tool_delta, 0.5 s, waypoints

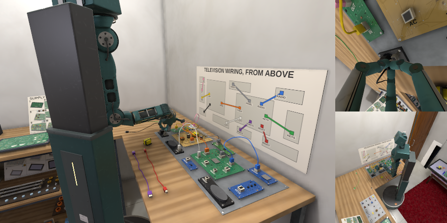R -35 440 1087, -21 83 51, -66 26 -70, 4, tips 0 -12 151, 4 3 149, -12 7 152. Base. Camera 1294, -1 28 96, 100 5 0

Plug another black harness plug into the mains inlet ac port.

R501501502497502498509t500526483i499500500m533480471 B500500500
